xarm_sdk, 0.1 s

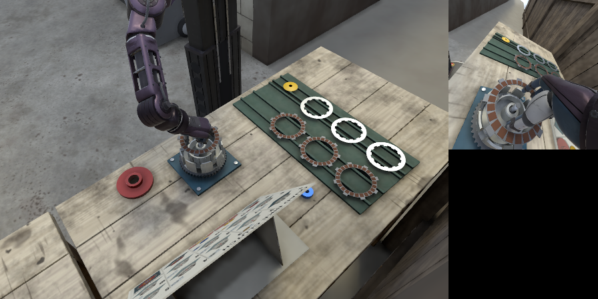R 299 -530 127, -13 6 -99, 57 82 -2, 42, tips 14 3 106, 17 80 107, 5 34 54, -8 32 50, -18 32 46. Base. Camera 747 -906 792, -43 46 -78, 77 63 -5
arm.set_servo_cartesian([298.9, -529.9, 127.4, -178.6, -8.0, 145.3])
arm.set_gripper_position(438)
arm.move_thumb(14.2, 3.0, 106.3)
arm.move_index(17.1, 80.3, 106.7)
arm.move_middle(4.5, 34.1, 53.9)
arm.move_ring(-7.9, 32.0, 49.6)
arm.move_little(-17.9, 31.5, 45.6)
base.move(0.0, 0.0, 0.0)

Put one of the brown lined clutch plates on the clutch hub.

arm.set_servo_cartesian([298.5, -529.7, 102.6, -178.9, -7.8, 145.7])
arm.set_gripper_position(656)
arm.move_thumb(13.4, -10.4, 102.8)
arm.move_index(17.5, 93.8, 102.5)
arm.move_ring(-8.0, 32.1, 49.3)
arm.move_little(-17.2, 32.2, 45.7)
base.move(-0.1, 0.2, 0.0)
